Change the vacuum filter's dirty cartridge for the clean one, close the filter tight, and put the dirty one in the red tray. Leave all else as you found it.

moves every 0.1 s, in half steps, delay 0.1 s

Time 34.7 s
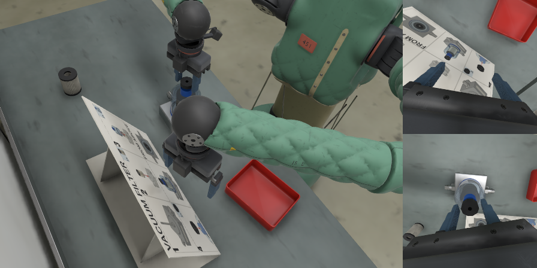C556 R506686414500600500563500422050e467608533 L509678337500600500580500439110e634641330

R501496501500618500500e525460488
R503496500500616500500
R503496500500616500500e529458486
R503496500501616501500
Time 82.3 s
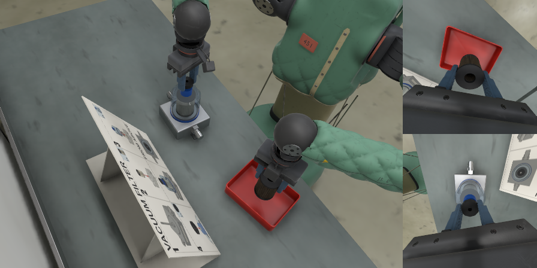C556 R506686414500600500428500431034e495575528 L561700348500600500580500439055e683653319

hold
R500502500500500500516
hold
hold
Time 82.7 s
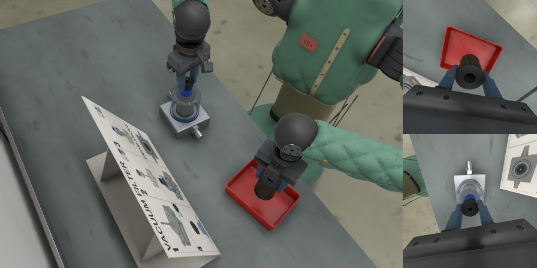C556 R506686414500600500427500431036e495575528 L561700348500600500580500439055e683653319

hold
R503496503499492501500
R503496503499454501500
R503498503500410500500
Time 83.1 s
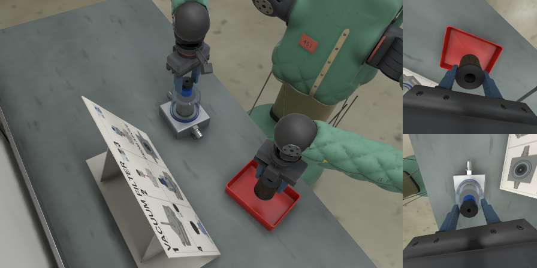C556 R506686414500600500431500428050e493577528 L561700348500600500580500439055e683653319

R500500503501388499500
R499500501500384500500
R500498503500384500500e438570497
R503496503500384500500
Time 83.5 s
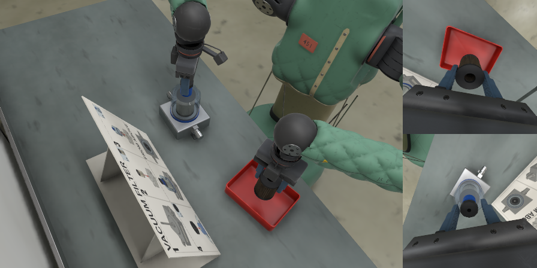C556 R506687414500600500503500400050e480590531 L561700348500600500580500439055e683653319

R501496501500386500500
R503496500500384500500
R501498501500384500500e459556489
R501498501500382500500
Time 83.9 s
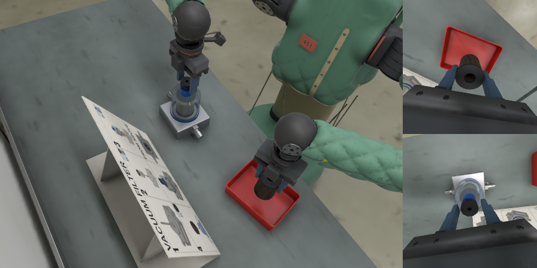C556 R506686414500600500576500435050e471601532 L561700348500600500580500439055e684653319

R501498501500384500500e466552487
R504498501500384500500
R501498501500386500500
R503496500500384500500e475542485
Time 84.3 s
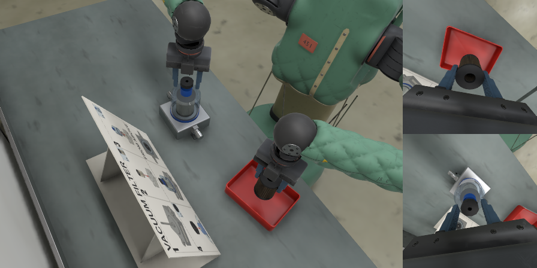C556 R506686414500600500600500503050e466609532 L561700348500600500580500439055e684653319

R501496501500384500500
R501498501500384500500e477542484
R501496501500384500500
R504498501500384500500e480538484
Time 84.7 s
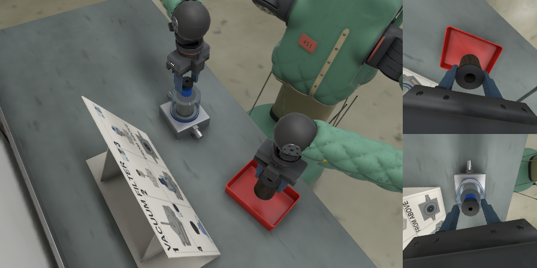C556 R506686414500600500557500582050e461618532 L561700348500600500580500439055e684653319

R504498501500384500500
R503498500500386500500e484534485
R501496501499382501500
R501498501499386501500e485534486
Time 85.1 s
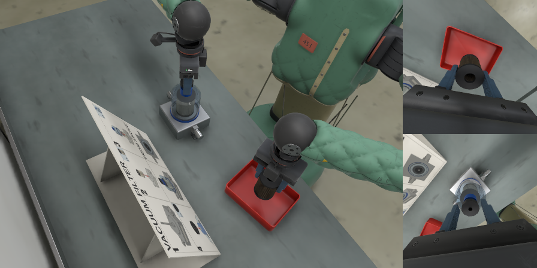C556 R506686414500600500486500599050e459623531 L561700348500600500580500439055e684653319

R501496501500386500500
R503498500500384500500e485532484
R503496500500384500500
R504496501500394500500e488532483
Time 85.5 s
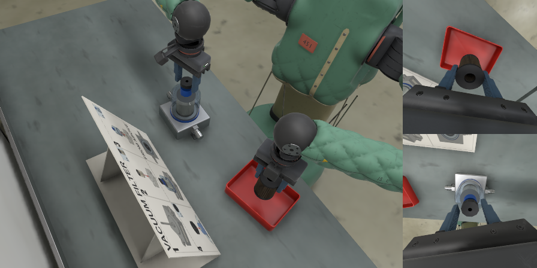C556 R506686414500600500417500556050e456629530 L561700348500600500580500439055e684653319

R503496500500430500500
R501498501
hold
R503496503500500500460
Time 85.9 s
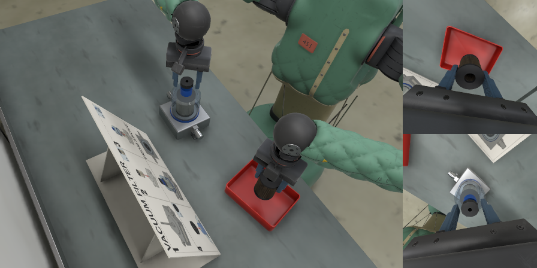C556 R506686414500600500400500508050e455633529 L561700348500600500580500439055e684653319

R503496500500500500460
R503498500500500500460
R503498500500500500465
R503498500500508500500
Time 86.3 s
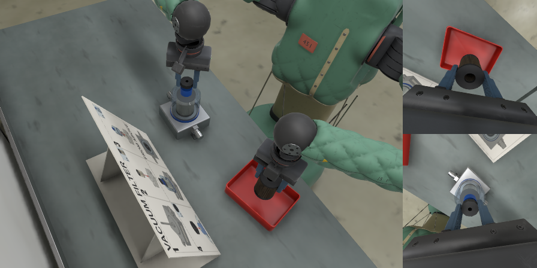C556 R506686414500600500400500508035e455633529 L561700348500600500580500439055e684653319

R503498500500548500500
R503498500500590500500e505482494
R503498500500610500500
R503498500500614500500e508478494
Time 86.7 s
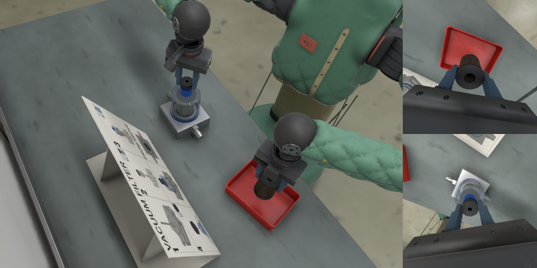C556 R506686414500600500412500548035e456629530 L561700348500600500580500439055e683653319

R503498500500616500500
R503498500500614500500e510478493
R503498500500616500500
R503498500500618500500e511476491
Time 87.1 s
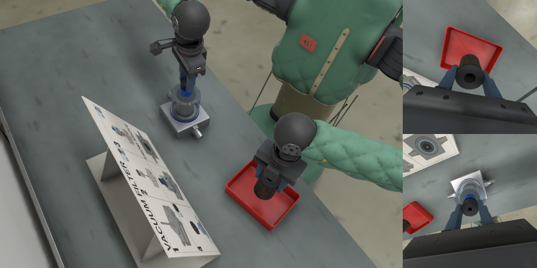C556 R506686414500600500477500597035e459623531 L561700348500600500580500439055e683653319

R503498500500616500500
R503498500500616500500e514472491
R504498498501614501500
R504498498501618501500e515470487
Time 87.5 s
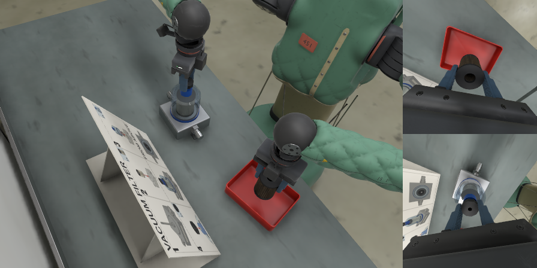C556 R506686415500600500548500588035e461618532 L561700348500600500580500439055e683653319

R503498497500618500500
R501498499500618500500
R501498499500616500500e522462488
R501498499500616500500
